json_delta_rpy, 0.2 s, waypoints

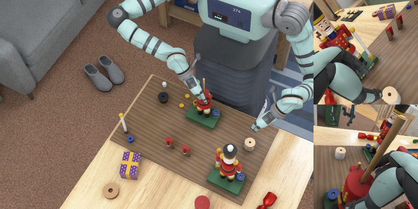R 368 10 197, -28 27 -92, 71 70 -1, 43, tips 12 1 104, 12 77 105, 5 36 61. L 396 261 181, -9 -25 -97, -94 34 0, 20, tips 13 -15 104, 13 -60 105, 5 -36 62. Base. Camera 1242 452 1755, -41 -32 -85, -50 86 -9

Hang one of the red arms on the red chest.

{"right": {"position": {"x": -0.1, "y": -0.1, "z": 0.0}, "rotation": {"roll": -0.1, "pitch": 0.1, "yaw": 0.1}, "thumb": {"thumb_x": 0.0, "thumb_y": 0.1, "thumb_z": 0.0}, "index": {"index_x": 0.0, "index_y": 0.2, "index_z": 0.0}, "middle": {"middle_x": 0.0, "middle_y": 0.2, "middle_z": 0.6}}, "left": {"grip": 0.27, "thumb": {"thumb_x": 0.0, "thumb_y": 0.0, "thumb_z": 0.1}, "index": {"index_x": -0.2, "index_y": -2.5, "index_z": -0.8}, "middle": {"middle_x": 0.0, "middle_y": 0.0, "middle_z": 1.0}}, "base": {"forward": 0.1, "left": 0.2, "turn_left": 0.0}}
